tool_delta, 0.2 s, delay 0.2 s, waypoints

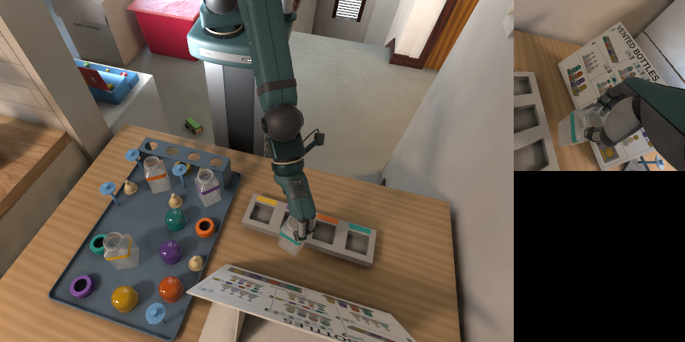R 101 629 330, 1 100 1, 26 0 -97, 34, tips 14 22 124, 22 72 125, 4 71 125. Base. Camera 812, 1 80 60, 100 -2 0

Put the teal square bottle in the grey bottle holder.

R599516501500500484486t504537487i499475492m501487496 B500500500
